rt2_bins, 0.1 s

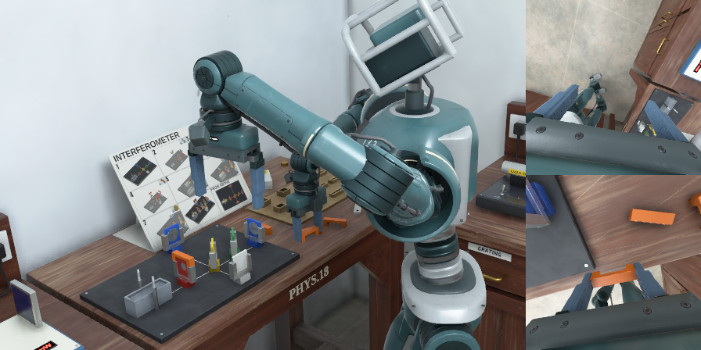R 286 -294 914, 0 0 -100, -64 -77 0, 65. L 360 378 1329, 0 1 -100, 89 -46 0, 110. Base. Camera 137 1479 1824, 13 -91 -38, -99 -12 -7

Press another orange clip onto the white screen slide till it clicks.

0 139 141 141 128 128 129 127 128 128 128 128 128 128 0 128 128 128
